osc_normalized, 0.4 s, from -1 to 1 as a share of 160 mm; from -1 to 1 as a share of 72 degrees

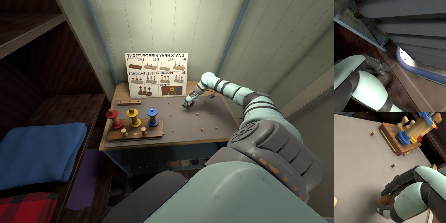R 408 -472 871, 0 0 -100, 26 97 0, 14, tips 13 25 104, 20 49 105, 4 55 105. L 39 246 467, -25 13 -96, -85 44 28, 81, tips 13 10 103, 18 -89 104, 3 -90 105. Base. Head -36 48. Camera 85 -48 1437, 50 -39 -77, -58 -81 3

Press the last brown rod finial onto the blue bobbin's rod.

[0.081, 0.416, 0.323, 0.000, 0.000, 0.000, 1.00, 0.000, 0.000, 0.000, 0.000, 0.000, 0.000, 0.000, 0.000, 0.000, 0.000, 0.000, 0.000, 0.000, 0.000, 0.000, -1.00, 0.000, 0.000, 0.000, 0.000, 0.000, 0.000, 0.000, 0.000, 0.000, 0.000, 0.000, 0.000, 0.000, 0.000]
